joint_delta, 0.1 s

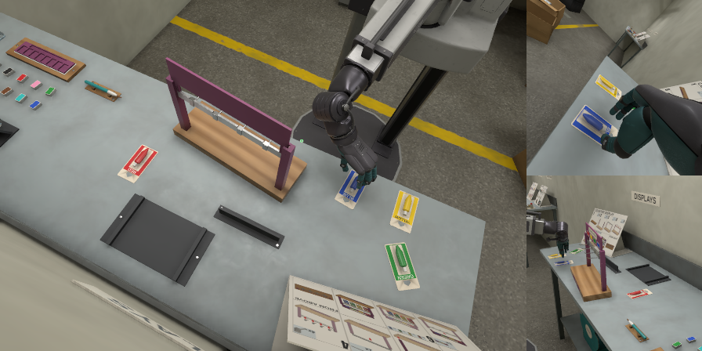R joints 9 77 28 -137 80 75, 546 53 72, 7 8 -99, 7 99 8, 38, tips 15 21 122, 21 74 123, 4 74 123, -13 74 120, -28 76 107. Torso joints 699. Base. Camera 1039 -5 820, -42 -19 -89, -49 87 5

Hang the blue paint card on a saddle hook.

R466493509459504525499t500500500i500500500r500500500l500500501
